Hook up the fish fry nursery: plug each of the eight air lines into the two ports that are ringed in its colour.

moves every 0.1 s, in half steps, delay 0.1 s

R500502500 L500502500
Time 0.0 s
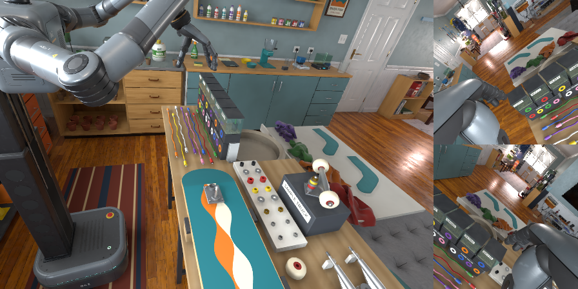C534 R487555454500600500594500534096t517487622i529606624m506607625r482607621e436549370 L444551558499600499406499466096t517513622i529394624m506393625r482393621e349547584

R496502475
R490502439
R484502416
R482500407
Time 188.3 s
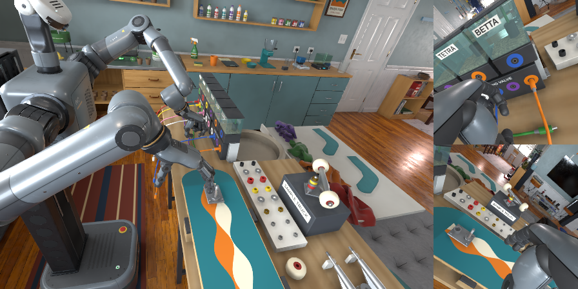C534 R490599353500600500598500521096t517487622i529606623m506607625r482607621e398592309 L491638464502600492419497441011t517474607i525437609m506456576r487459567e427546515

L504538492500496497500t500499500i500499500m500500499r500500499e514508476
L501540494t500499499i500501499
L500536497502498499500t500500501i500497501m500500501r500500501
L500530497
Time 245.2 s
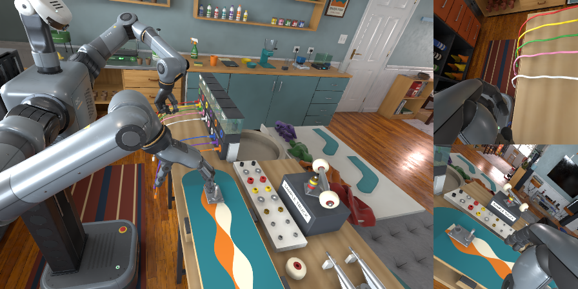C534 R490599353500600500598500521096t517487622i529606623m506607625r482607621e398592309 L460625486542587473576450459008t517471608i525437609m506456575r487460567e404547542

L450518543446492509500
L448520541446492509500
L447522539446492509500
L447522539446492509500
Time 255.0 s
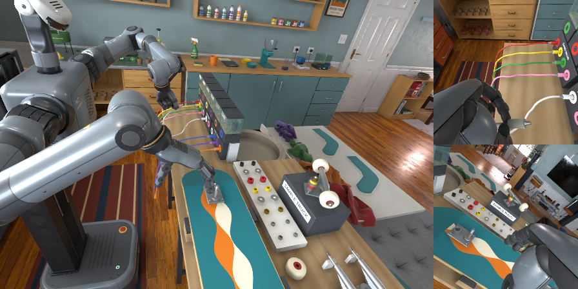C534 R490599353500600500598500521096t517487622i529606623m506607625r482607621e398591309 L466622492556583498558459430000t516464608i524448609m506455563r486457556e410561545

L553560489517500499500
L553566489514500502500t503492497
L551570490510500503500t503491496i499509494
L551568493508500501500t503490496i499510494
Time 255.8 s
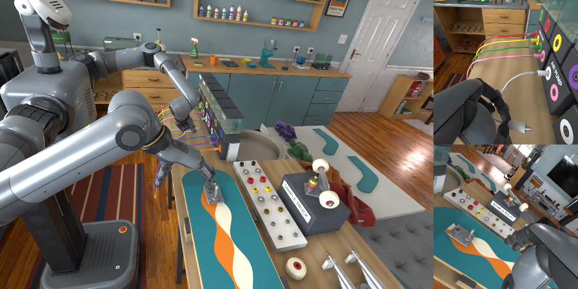C534 R490599353500600500598500521096t517487622i529606623m506607625r482607621e398591309 L488647488554583514559475423000t515463607i524449609m506455563r486457556e432573526

L517528505499498498500t504489495i499510493
L510516503t503493497i499507496
L504508502500500500500t504494498i500506497
hold
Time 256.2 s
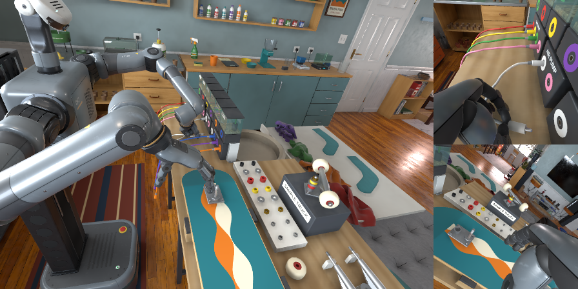C534 R490599353500600500598500521096t517487622i529606623m506607625r482607621e398591309 L492653489555583515560474424000t514463607i524449609m506455563r486457556e434577524

hold
L518498506490486497500
L534496514482474494500
L532498515483476495500
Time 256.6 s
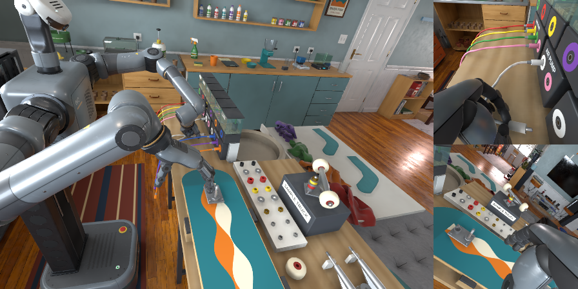C534 R490599353500600500598500521096t517487622i529606623m506607625r482607621e398591309 L494654490554583515562472427000t515464608i524449610m506455563r486457556e434578524

L523498510488484497500
L515500506493492498500
L511500504
L511500501
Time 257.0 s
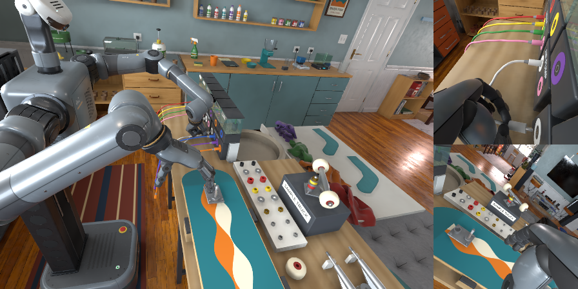C534 R490599353500600500598500521096t517487622i529606623m506607625r482607621e398591309 L500653492554583514571464439000t515464608i524449610m506455563r486457556e434579525

L511500501
L506494501
L503488500t503492497i499507495
L503486500t504493497
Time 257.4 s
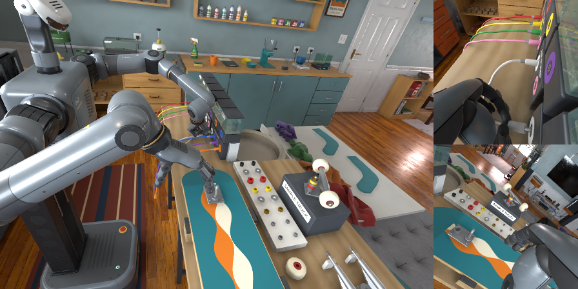C534 R490598353500600500598500521096t517487622i529606623m506607625r482607621e398591309 L501652492555583514570464439000t514463608i524449610m506455563r486457556e434579524

L503486500t504492496i499508494
L504488502t504491496i499510494
L506492501t504490495i499511493
Lt505489494i499512492
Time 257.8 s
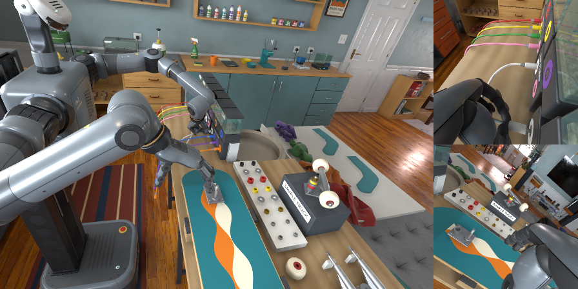C534 R490598353500600500598500521096t517487622i529606623m506607625r482607621e398591309 L501649492554583514570464439000t514463608i524448610m506455563r486457556e434578524

Lt505488493i499513491
hold
hold
hold
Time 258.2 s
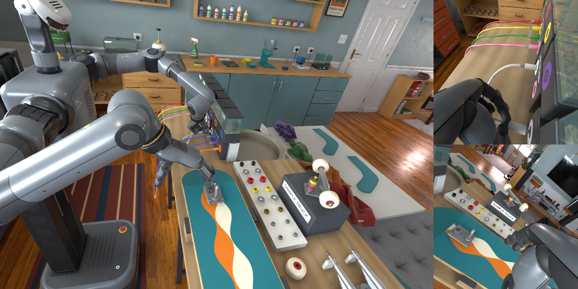C534 R490598353500600500598500521096t517487622i529606623m506607625r482607621e398591309 L501649492554583514571464439000t514463608i524448610m506455563r486457556e434578524

L510496497
L513496494
L520496497
L524498499
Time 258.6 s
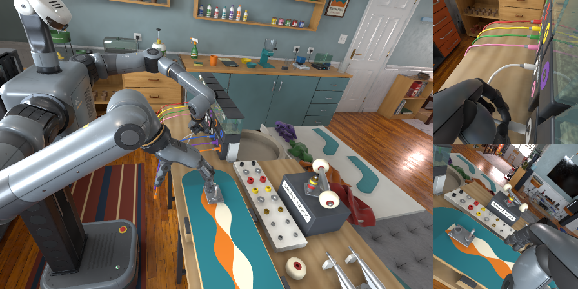C534 R490598353500600500598500521096t517487622i529606623m506607625r482607621e398591309 L502648492554583514571464439000t513462607i524447610m506455563r486457556e434578524

L526502500
L525504503
L522504503
L518500501
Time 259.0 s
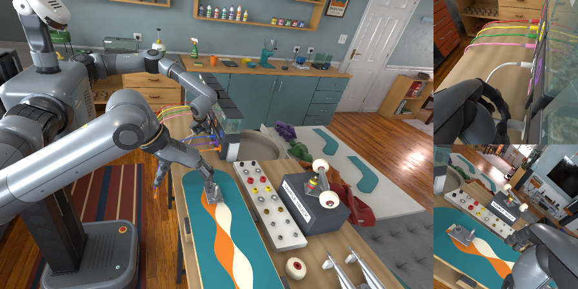C534 R489598353500600500598500521096t517487622i529606623m506607625r482607621e398591309 L504648492554583515571464439000t513461606i525446611m506455563r486457556e435579522

L510500500
L502502499
L496502498
L490500497
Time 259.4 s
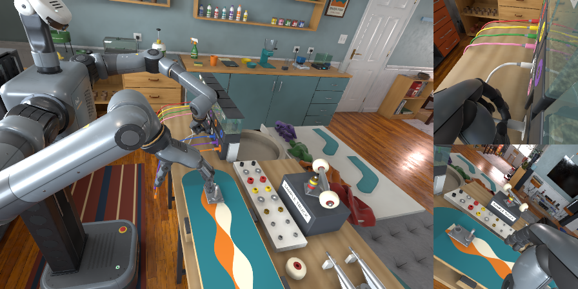C534 R490598353500600500598500521096t517487622i529606623m506607625r482607621e398591309 L504648492555583514571464439000t513461606i525446611m506455563r486457556e435578523

hold
hold
L498500497t506489495
L500498497t505494497i499509493m500500503r500501503
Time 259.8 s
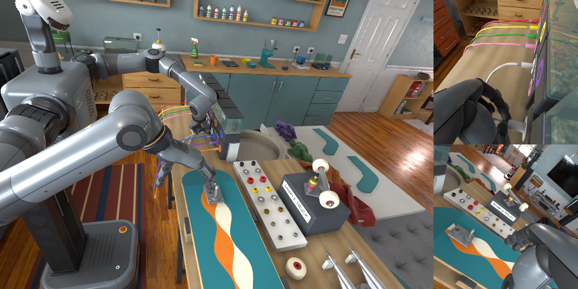C534 R490599353500600500598500521096t517487622i529606623m506607625r482607621e398591309 L503648492555583514570464439000t513461607i524447611m506455563r486457556e435578523

R498502501 L499492498t504502500i500498497m500500506r500501505
L493484498t504508501i501491498m500501510r500502508
L479470496t504509501i501491498r500500507
L465460497t502508500i501492499m500500506r500501507e484464518
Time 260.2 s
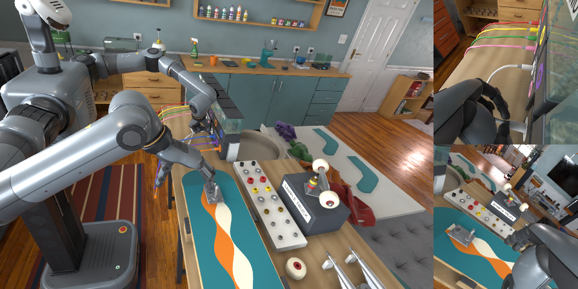C534 R490599353500600500598500521096t517487622i529606623m506607625r482607621e398591309 L502646491555583514570464439001t517466607i525441609m506456571r487459562e434577524

R499500498 L452452497t500503500i500497500r500501504
L443446499r500501501
L433444505
L423444512498500501500
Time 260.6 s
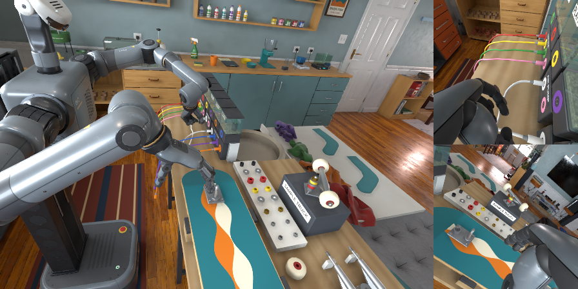C534 R490598353500600500598500521096t517487622i529606623m506607625r482607621e398591309 L491634491555582514570464439008t517471607i525436609m506456575r487460567e430570529

R498502501 L421448522494498502500
L419456533487498503500
L426470538478498505500
L430486540468496508500
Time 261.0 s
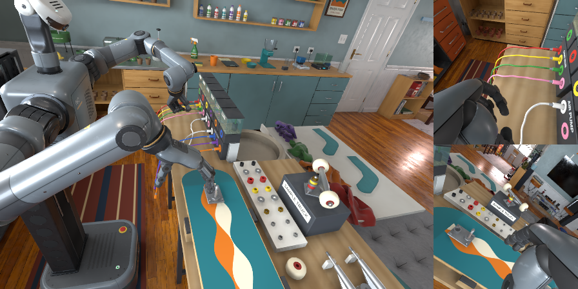C534 R490599353500600500598500521096t517487622i529606623m506607625r482607621e398591309 L474623496554583509571460442008t517471608i525436609m506456575r487460567e418563541

L437500540458496508500
R500502500 L441510539451496509500
L444516539446496509500
L446518538445496508500
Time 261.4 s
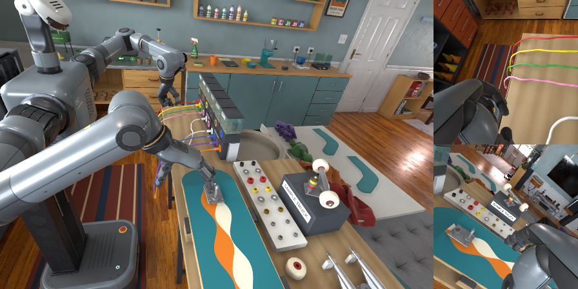C534 R490599353500600500598500521096t517487622i529606623m506607625r482607621e398591309 L460623504549585482575448459008t517471608i525436609m506456575r487460567e395565555

L446520535445496508500
L446522535446496509500
L446522535446496509500
L446522535445496508500
